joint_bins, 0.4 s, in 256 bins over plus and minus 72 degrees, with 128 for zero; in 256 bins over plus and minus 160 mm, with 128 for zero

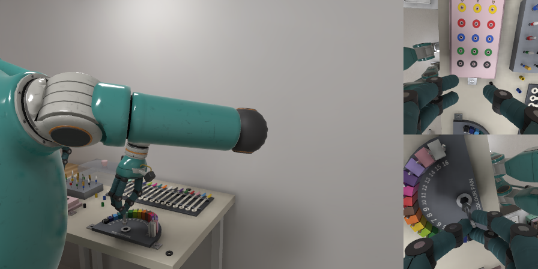R joints 57 70 -59 134 86 -77 -84, 279 -176 77, -13 21 -97, -90 37 21, 0, tips 0 -6 145, 12 9 147, -12 5 146. L joints 101 51 -88 125 -87 75 85, 331 79 143, 0 1 -100, 99 -16 0, 29, tips 0 24 146, 12 -22 147, -12 -22 147. Torso joints 482. Base. Camera -436 -586 474, 94 25 -23, 26 -96 1

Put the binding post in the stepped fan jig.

128 125 126 125 127 126 133 0 128 128 128 128 128 128 128 128 128 128 128 128 128 128 128 128 59 128 128 128 128 128 128 128 128 128 128 128 128 128
